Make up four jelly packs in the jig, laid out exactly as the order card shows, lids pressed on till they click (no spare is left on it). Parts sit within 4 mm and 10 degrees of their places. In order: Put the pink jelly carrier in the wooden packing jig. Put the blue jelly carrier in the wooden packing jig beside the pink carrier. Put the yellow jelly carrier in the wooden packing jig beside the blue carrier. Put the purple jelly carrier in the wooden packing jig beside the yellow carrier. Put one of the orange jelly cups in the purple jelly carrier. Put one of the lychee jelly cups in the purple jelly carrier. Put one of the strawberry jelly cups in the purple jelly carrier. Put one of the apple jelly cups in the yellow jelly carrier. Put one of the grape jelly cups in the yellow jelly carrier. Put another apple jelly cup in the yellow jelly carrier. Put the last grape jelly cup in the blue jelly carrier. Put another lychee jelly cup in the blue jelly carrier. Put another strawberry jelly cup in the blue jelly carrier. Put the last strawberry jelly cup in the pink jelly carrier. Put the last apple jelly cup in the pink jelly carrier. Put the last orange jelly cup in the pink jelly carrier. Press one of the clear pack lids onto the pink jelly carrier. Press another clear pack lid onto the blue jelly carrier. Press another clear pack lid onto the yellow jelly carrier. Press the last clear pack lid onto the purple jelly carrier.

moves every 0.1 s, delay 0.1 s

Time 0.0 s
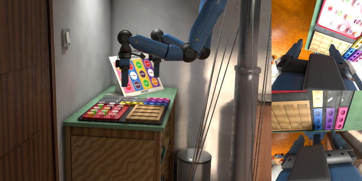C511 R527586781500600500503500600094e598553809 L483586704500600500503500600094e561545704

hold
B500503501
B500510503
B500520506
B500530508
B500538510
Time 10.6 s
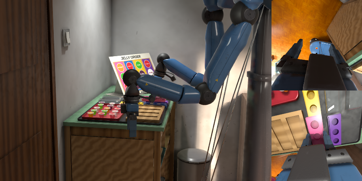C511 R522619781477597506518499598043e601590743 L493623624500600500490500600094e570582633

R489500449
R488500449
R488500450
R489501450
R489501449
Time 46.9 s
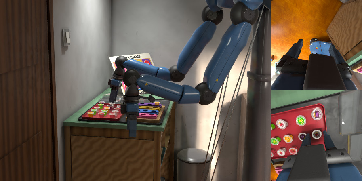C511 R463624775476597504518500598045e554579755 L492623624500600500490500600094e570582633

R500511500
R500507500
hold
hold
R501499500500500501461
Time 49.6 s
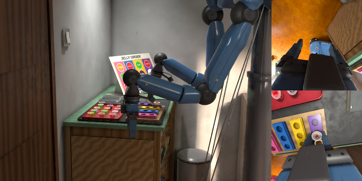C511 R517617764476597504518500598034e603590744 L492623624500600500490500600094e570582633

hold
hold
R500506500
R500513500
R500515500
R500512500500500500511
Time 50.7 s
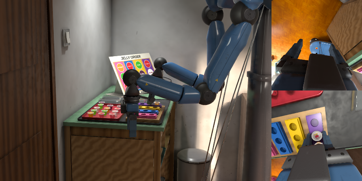C511 R517623764476597504518500598045e605590743 L493623624500600500490500600094e570582633

hold
hold
R500491500
R497483498
R484482492
R469485485
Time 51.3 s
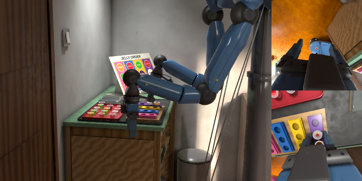C511 R516618763476597504518500598045e604590744 L493623624500600500490500600094e570582633

R461492481
R458497479
R458499479
R459499479
R459500479
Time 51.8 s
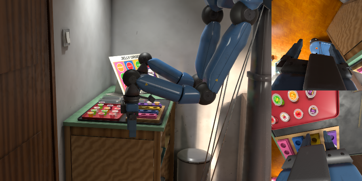C511 R493615752476597505518500598045e583589746 L492623624500600500490500600094e570582633

R459502480
R464506482
R471511486
R482513491
R492511496
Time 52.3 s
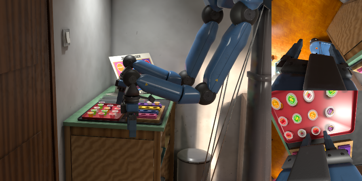C511 R474619742477597505518500598045e565585744 L492623624500600500490500600094e570582633

R498506499
hold
hold
hold
hold
R499506502
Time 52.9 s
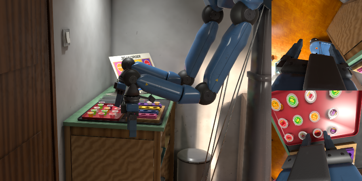C511 R473622742476597504518500598045e564584743 L493623624500600500490500600094e570582633

R499512503500500500494
R500513502
R500511501
R500507500
hold
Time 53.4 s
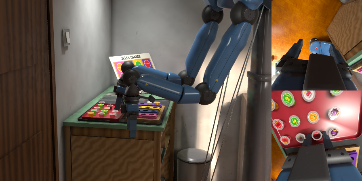C511 R472627743476597504518500598039e565584744 L492623624500600500490500600094e570582633

hold
R501499500500500500461
hold
hold
R500500500
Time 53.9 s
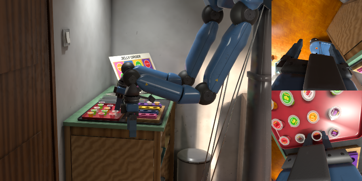C511 R472628743476597504518500598035e565585744 L492623624500600500490500600094e570582633

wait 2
R500485500
R502471502
R513470509
R526477518
R535487524
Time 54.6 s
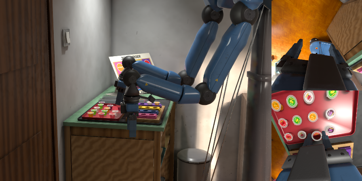C511 R475618744476597504518500598035e566585744 L492623624500600500490500600094e570582633

R539495527
R540499527
R540501527
R537503525
R531504521
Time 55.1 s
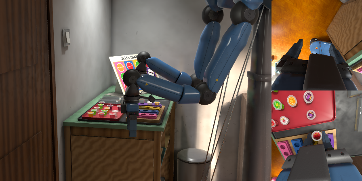C511 R496614758475597504518501598035e583589747 L493623624500600500490500600094e570582633

R522504514
R513505509
R506503505
R502501501
hold
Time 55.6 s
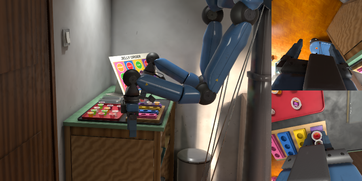C511 R506616766476597504518500598035e592590746 L493623624500600500490500600094e570582633

hold
hold
R500507500
R500513500
R501514500
R501512500500500500510
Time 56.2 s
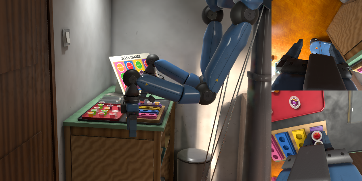C511 R506620765476597504518500598035e593590746 L493623624500600500490500600094e570582633

R501508500
R500502500
hold
hold
hold
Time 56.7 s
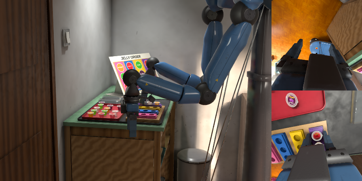C511 R507623765476597504518500598045e595590746 L493623624500600500490500600094e570582633

hold
hold
R500491500
R497483500
R479482500
R459485500
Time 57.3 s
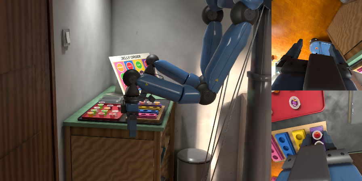C511 R505618765476597504518500598045e593590746 L493623624500600500490500600094e570582633

R448492500 L499500500
R445498500
R445499499
R446499499
R446499500
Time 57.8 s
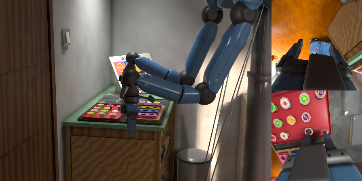C511 R476616766477597504518500598045e567585750 L492623624500600500490500600094e570582633

R447500500
R450505499
R456510500
R471513500
R487513500
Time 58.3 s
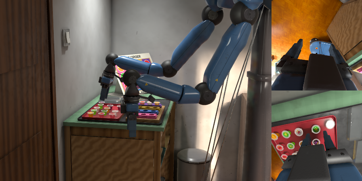C511 R449618766477597504518500598045e543572753 L492623624500600500490500600094e570582633

R496508500
hold
hold
R501501500
hold
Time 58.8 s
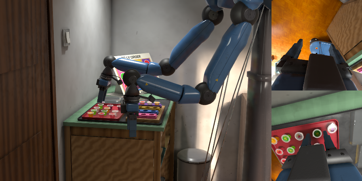C511 R447621766476597504518500598045e540569753 L492623624500600500490500600094e570582633

hold
hold
R500505501
R500511501500500500494
R500513500
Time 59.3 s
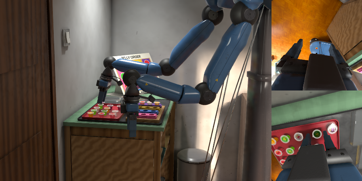C511 R447623766476597504518500598045e540570753 L492623624500600500490500600094e570582633

R500512500
R501507500
hold
hold
R500499500500500500461
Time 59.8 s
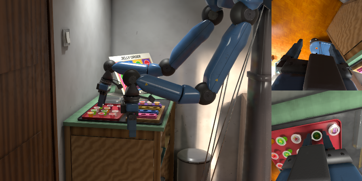C511 R447627766476597504518500598039e540570753 L492623624500600500490500600094e570582633

hold
hold
hold
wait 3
R500485500
R503470499
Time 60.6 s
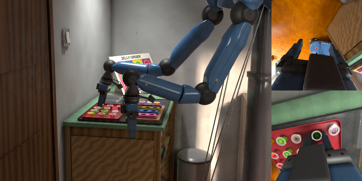C511 R447627766476597504518500598035e540570753 L492623624500600500490500600094e570582633

R517469495
R534477490
R545487487
R549495486
R551500486
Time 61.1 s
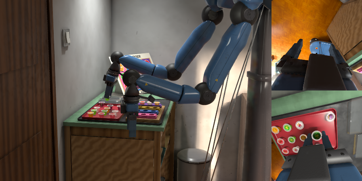C511 R459614762476597504518500598035e551577751 L492623624500600500490500600094e570582633

R551501486
R551501485
R551501485
R551501486
R551501485
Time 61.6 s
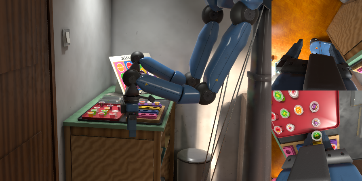C511 R487614754476597504518500598035e575588747 L492623624500600500490500600094e570582633

R551501485
R550501486
R547502487
R542504488
R530505491
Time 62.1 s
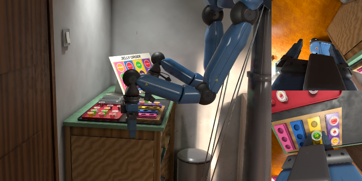C511 R515614746476597504518500598035e602590745 L492623624500600500490500600094e570582633

R518505495
R508504498
hold
hold
hold
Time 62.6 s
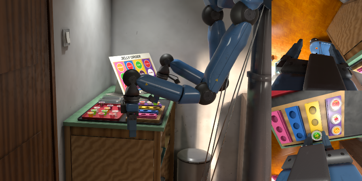C511 R524616743476597504518500598035e612589746 L492623624500600500490500600094e570582633

hold
R501507499
R501513499
R501514499
R500512500500500500510
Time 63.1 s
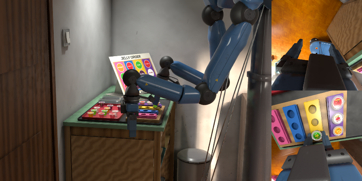C511 R524620743476597504518500598035e613589746 L492623624500600500490500600094e570582633

R500507500
hold
R501500500
hold
hold
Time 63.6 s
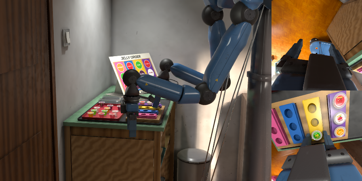C511 R524623743476597504518500598045e614589746 L492623624500600500490500600094e570582633

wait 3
R500492500
R497484501
R482483505
R466485509
R456491512
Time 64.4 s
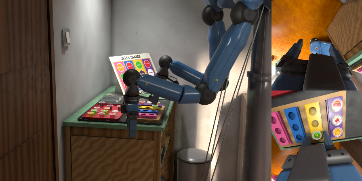C511 R521617744476597504518500598045e609590746 L493623624500600500490500600094e570582633

R453497513
R453499513
R454499513
R454500513
R455501513
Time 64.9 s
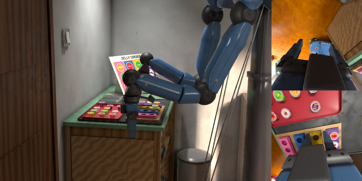C511 R495615751477597504518500598045e583589746 L492623624500600500490500600094e570582633

R460506511
R467511509
R479513506
R490512503
R498507500
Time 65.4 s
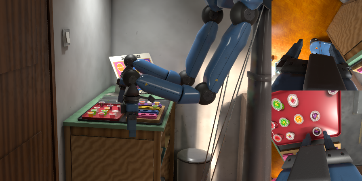C511 R476620757477597504518500598045e566585748 L492623624500600500490500600094e570582633

hold
hold
R500501500
hold
hold
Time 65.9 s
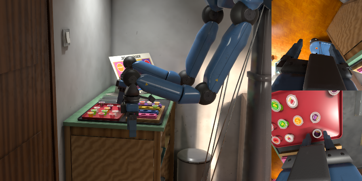C511 R475621757476597504518500598045e566585748 L492623624500600500490500600094e570582633

hold
R501505500
R501511500500500500495
R500513501
R500512501
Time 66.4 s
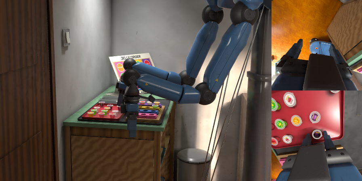C511 R475625757477597504518500598045e566585748 L492623624500600500490500600094e570582633

R501507500
hold
hold
R500499500500500500460
hold
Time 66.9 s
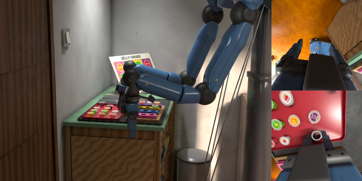C511 R475627757477597504518500598036e567585748 L492623624500600500490500600094e570582633

hold
R500500500
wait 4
R500484500
R502470499
R515470495
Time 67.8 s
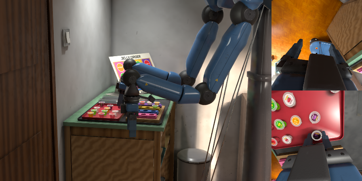C511 R475622757476597504518500598035e567585748 L492623624500600500490500600094e570582633

R531478491
R541487488
R545495486
R546499486
R546501486
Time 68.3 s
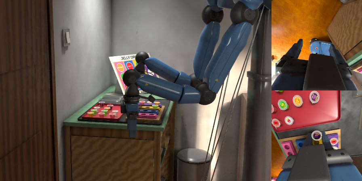C511 R494614751476597504518500598035e579589746 L492623624500600500490500600094e570582633

R542503487
R536504489500500500500
R526505492
R515505496
R507503498
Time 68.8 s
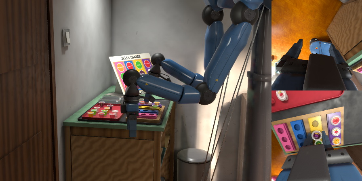C511 R513616745476597505518500598035e600590745 L493623624500600500490500600094e570582633

hold
hold
hold
hold
R500507500
R500514500
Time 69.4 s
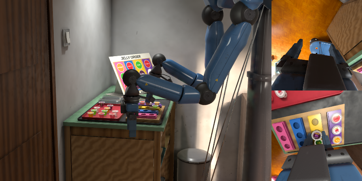C511 R514616745476597504518500598035e602590745 L492623624500600500490500600094e570582633

R500515500
R500512500500500500510
R500507500
hold
hold
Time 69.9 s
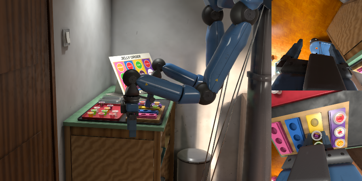C511 R514623745476597504518500598035e604590745 L492623624500600500490500600094e570582633

hold
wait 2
R500499500
R500492500
R497484500
R482483497
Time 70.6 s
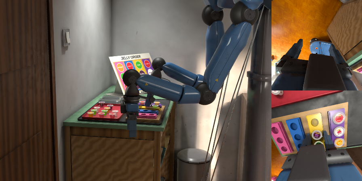C511 R514620745476597504518500598045e603590745 L492623624500600500490500600094e570582633

R465486494
R455492492
R452497491
R452499491
R453499492
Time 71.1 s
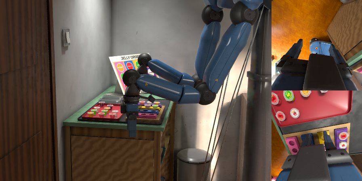C511 R492616741477597505518500598045e582589744 L492623624500600500490500600094e570582633

R453499492
R452499492
R452499492
R452500491
R452500491
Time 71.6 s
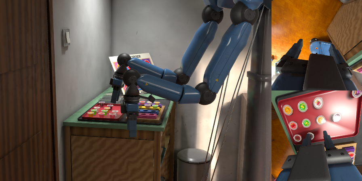C511 R465615737477597505518500598045e558581742 L492623624500600500490500600094e570582633

R453501492
R458506493
R466511494
R478513496
R489512498
